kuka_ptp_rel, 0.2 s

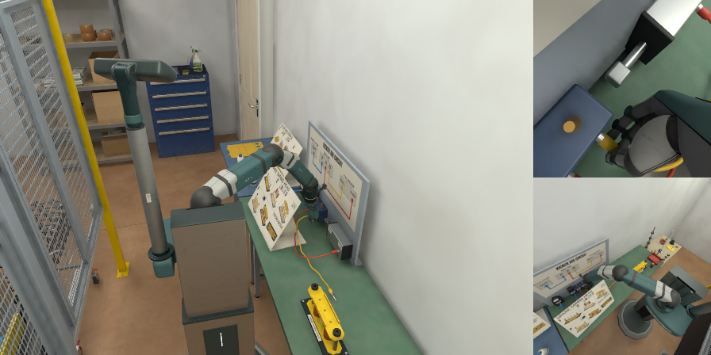R joints 60 70 69 36 120, 397 -541 64, 63 -5 -77, -78 -4 -63, 5, tips 15 36 124, 27 58 124, 7 54 126. Torso joints 800. Base. Camera -1068 6 1234, 84 -18 -52, -21 -98 0

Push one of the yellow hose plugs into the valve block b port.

PTP_REL {A1 -0.06, A2 -0.19, A3 0.38, A4 -0.21, A5 0.06}
GRIP(0.0)
SET_thumb({thumb_x -4.0, thumb_y -20.5, thumb_z 15.2})
SET_index({index_x 2.0, index_y 9.8, index_z 5.2})
SET_middle({middle_x 2.2, middle_y 14.3, middle_z 7.7})
